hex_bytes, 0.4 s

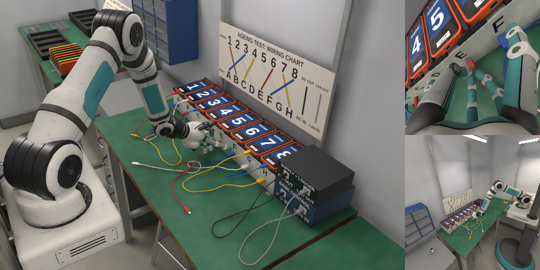R 28 811 1132, 66 62 42, -54 79 -29, 2, tips 0 -6 143, 89 -29 145, 8 7 145, -7 7 145, -89 -29 145. Base. Camera 861, -1 57 82, 100 1 0

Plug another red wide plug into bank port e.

7F07EA82C9FB80E779FF68007F08108127F47F18128128197ED8068117E07F57F5800800800
